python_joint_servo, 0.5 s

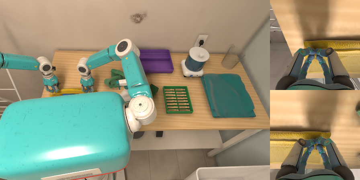R joints 93 21 -108 84 -73 56 36, 414 -33 37, -11 2 -99, -80 -60 7, 5, tips 0 -6 121, 8 0 123, 0 13 121, -12 0 120. L joints 91 40 -113 90 -74 56 6, 444 182 37, -12 2 -99, 59 -80 -9, 5, tips 0 8 121, 7 0 121, 0 -11 121, -13 0 120. Torso joints 555. Base. Camera -244 -152 992, 54 -15 -83, -18 -98 7
right.servo_j([1.629, 0.361, -1.890, 1.460, -1.280, 0.977, 0.635])
right.gripper.move(0.005)
right.move_thumb(0.000, -0.006, 0.121)
right.move_index(0.008, 0.000, 0.123)
right.move_middle(0.000, 0.013, 0.121)
right.move_ring(-0.012, 0.000, 0.120)
left.servo_j([1.589, 0.695, -1.971, 1.578, -1.297, 0.977, 0.102])
left.gripper.move(0.005)
left.move_thumb(0.000, 0.008, 0.121)
left.move_index(0.007, 0.000, 0.121)
left.move_middle(0.000, -0.011, 0.121)
left.move_ring(-0.013, 0.000, 0.120)
torso.move(0.555)
base.move(0.000, 0.000, 0.000)

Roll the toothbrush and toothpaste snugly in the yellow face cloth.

right.servo_j([1.610, 0.352, -1.889, 1.476, -1.267, 0.978, 0.644])
right.gripper.move(0.046)
right.move_thumb(0.000, -0.030, 0.124)
right.move_index(0.030, 0.000, 0.123)
right.move_middle(0.000, 0.031, 0.123)
right.move_ring(-0.035, 0.000, 0.123)
left.servo_j([1.573, 0.699, -1.976, 1.604, -1.289, 0.981, 0.108])
left.gripper.move(0.047)
left.move_thumb(0.000, 0.030, 0.123)
left.move_index(0.030, 0.000, 0.123)
left.move_middle(0.000, -0.031, 0.123)
left.move_ring(-0.030, 0.000, 0.123)
